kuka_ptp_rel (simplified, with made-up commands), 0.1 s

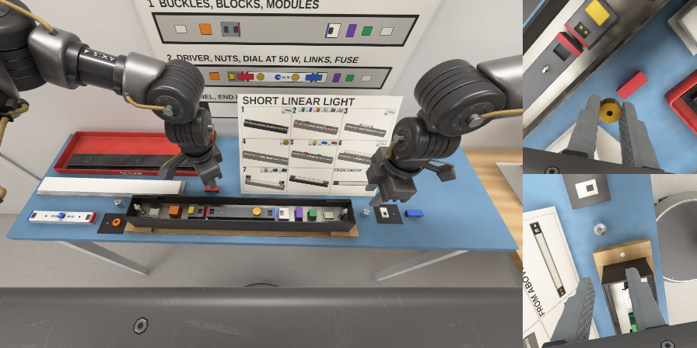R joints 104 42 -115 137 -72 -5 93, 379 -274 997, 0 0 -100, -100 2 0, 32. L joints 97 19 -113 116 -68 -3 127, 440 140 961, 0 0 -100, 85 53 0, 20. Torso joints 814. Base. Head 0 57. Camera 119 -1 1496, 54 0 -84, 0 -100 0

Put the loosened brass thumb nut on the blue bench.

R: PTP_REL {A1 -0.62, A2 -4.19, A3 0.78, A4 -0.35, A5 0.29, A6 -0.14, A7 3.88}
L: PTP_REL {A1 -0.35, A2 0.88, A3 -0.79, A4 -0.70, A5 0.63, A6 -0.33, A7 -5.28}
L: GRIP(10.0)
SET_torso({t1 1.0})
